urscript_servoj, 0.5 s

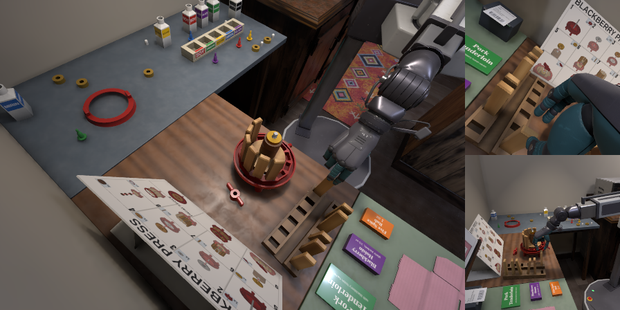R joints 21 83 66 0 -46 6, 667 -223 154, 3 5 -100, 90 -44 1, 28, tips 15 26 122, 24 70 122, 6 70 123, -9 32 78, -18 32 70. Torso joints 717. Base. Camera 1023 -443 641, -53 -9 -85, -33 94 10
servoj([0.3733, 1.4507, 0.066, -0.0057, -0.7961, 0.1025])
rq_move(178)
set_thumb([0.015, 0.026, 0.122])
set_index([0.024, 0.070, 0.122])
set_middle([0.006, 0.070, 0.123])
set_ring([-0.009, 0.032, 0.078])
set_little([-0.018, 0.032, 0.070])
set_torso([0.717])
set_base([0.000, 0.000, 0.0000])

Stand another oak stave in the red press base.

servoj([0.3553, 1.4459, 0.070, -0.0774, -0.8043, 0.1410])
rq_move(177)
set_index([0.023, 0.070, 0.123])
set_ring([-0.009, 0.031, 0.078])
set_base([0.000, 0.000, 0.0001])
